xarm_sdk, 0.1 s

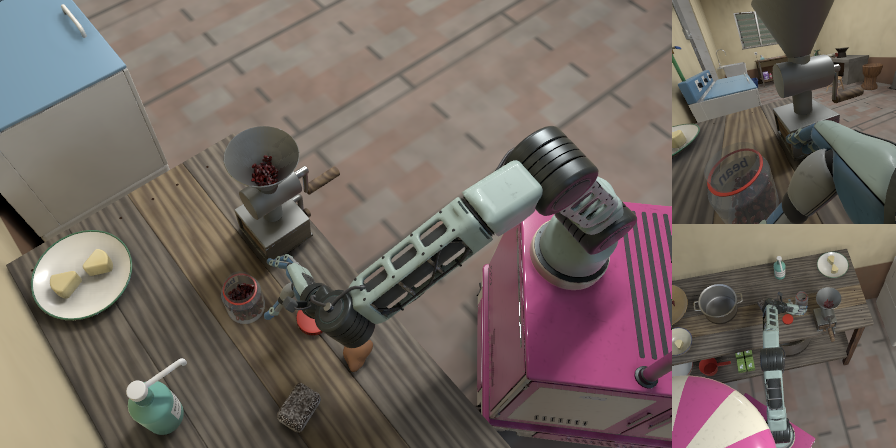R 947 235 95, 75 7 -66, 10 -100 0, 81, tips 13 -18 99, 18 95 102, 3 97 102, -11 97 98, -24 94 81. Camera 751 694 1168, 7 -50 -86, -99 -12 -1
arm.set_servo_cartesian([947.3, 234.5, 95.4, -179.8, -48.6, 5.3])
arm.set_gripper_position(850)
arm.move_thumb(12.7, -18.1, 99.5)
arm.move_index(17.8, 94.8, 101.8)
arm.move_middle(3.4, 97.0, 101.6)
arm.move_ring(-11.0, 97.1, 98.2)
arm.move_little(-23.7, 94.4, 80.7)

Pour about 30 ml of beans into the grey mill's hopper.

arm.set_servo_cartesian([925.9, 231.9, 124.8, -179.7, -48.5, 5.1])
arm.move_thumb(13.4, -18.0, 99.4)
arm.move_index(18.3, 97.9, 99.7)
arm.move_middle(3.1, 96.3, 101.1)
arm.move_ring(-11.0, 97.1, 98.1)
arm.move_little(-23.3, 93.7, 81.4)
